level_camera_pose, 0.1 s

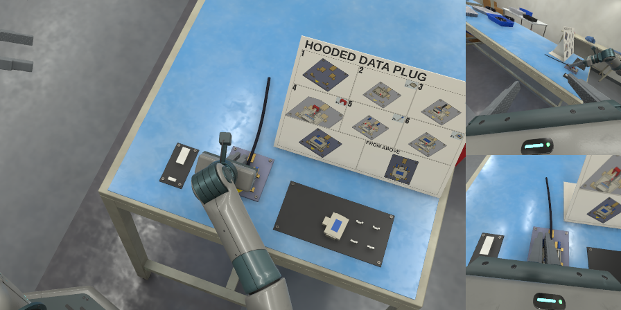R 24 1322 676, 23 76 61, 94 0 -35, 6. L -477 1165 876, 92 38 8, 25 -43 -87, 128. Base. Camera 2102, 0 89 46, 100 -1 0
R506831419523576561594500465006 L381791469592538508525457413128 B500500500

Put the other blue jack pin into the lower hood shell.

R506831419523576561594500465000
